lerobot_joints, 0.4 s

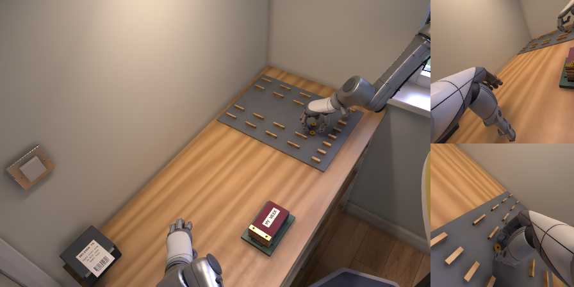R joints -14 78 -50 110 -21 -32 105, 355 -480 40, 0 1 -100, 99 -15 0, 23, tips 15 31 134, 25 70 136, 7 70 136, -11 43 72. L joints 29 37 -51 93 71 -31 -21, 610 85 67, 5 -33 -94, -53 79 -31, 104, tips 9 10 133, 25 -112 135, 6 -113 135, -11 -113 131. Torso joints 906. Base. Camera 342 416 956, 28 -60 -75, -94 -33 -9
{"right_j1.pos": -14.5, "right_j2.pos": 78.0, "right_j3.pos": -49.6, "right_j4.pos": 110.4, "right_j5.pos": -21.3, "right_j6.pos": -32.1, "right_j7.pos": 105.0, "right_grip.pos": 22, "right_thumb_x.pos": 15.3, "right_thumb_y.pos": 30.6, "right_thumb_z.pos": 133.7, "right_index_x.pos": 25.3, "right_index_y.pos": 69.7, "right_index_z.pos": 135.6, "right_middle_x.pos": 6.9, "right_middle_y.pos": 70.3, "right_middle_z.pos": 135.7, "right_ring_x.pos": -10.7, "right_ring_y.pos": 43.5, "right_ring_z.pos": 71.7, "left_j1.pos": 29.3, "left_j2.pos": 37.4, "left_j3.pos": -51.1, "left_j4.pos": 92.5, "left_j5.pos": 71.1, "left_j6.pos": -31.0, "left_j7.pos": -21.0, "left_grip.pos": 100, "left_thumb_x.pos": 8.8, "left_thumb_y.pos": 9.9, "left_thumb_z.pos": 133.1, "left_index_x.pos": 24.9, "left_index_y.pos": -112.4, "left_index_z.pos": 134.9, "left_middle_x.pos": 6.5, "left_middle_y.pos": -112.6, "left_middle_z.pos": 135.3, "left_ring_x.pos": -11.3, "left_ring_y.pos": -113.3, "left_ring_z.pos": 131.3, "t1.pos": 906.1, "forward.pos": 0.0, "left.pos": 0.0, "turn_left.pos": 0.0}

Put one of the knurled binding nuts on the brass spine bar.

{"right_j1.pos": -14.5, "right_j2.pos": 75.7, "right_j3.pos": -49.5, "right_j4.pos": 107.8, "right_j5.pos": -22.3, "right_j6.pos": -31.2, "right_j7.pos": 104.5, "right_grip.pos": 19, "right_thumb_x.pos": 15.5, "right_thumb_y.pos": 34.4, "right_thumb_z.pos": 133.1, "right_index_x.pos": 25.3, "right_index_y.pos": 66.5, "right_index_z.pos": 134.8, "right_middle_x.pos": 6.9, "right_middle_y.pos": 66.9, "right_middle_z.pos": 134.8, "right_ring_x.pos": -10.7, "right_ring_y.pos": 43.5, "right_ring_z.pos": 70.2, "left_j1.pos": 29.3, "left_j2.pos": 37.4, "left_j3.pos": -51.1, "left_j4.pos": 92.5, "left_j5.pos": 71.2, "left_j6.pos": -31.0, "left_j7.pos": -21.0, "left_grip.pos": 100, "left_thumb_x.pos": 8.8, "left_thumb_y.pos": 9.9, "left_thumb_z.pos": 133.1, "left_index_x.pos": 24.9, "left_index_y.pos": -112.4, "left_index_z.pos": 134.9, "left_middle_x.pos": 6.5, "left_middle_y.pos": -112.6, "left_middle_z.pos": 135.3, "left_ring_x.pos": -11.3, "left_ring_y.pos": -113.3, "left_ring_z.pos": 131.3, "t1.pos": 906.1, "forward.pos": 0.0, "left.pos": 0.0, "turn_left.pos": 0.0}
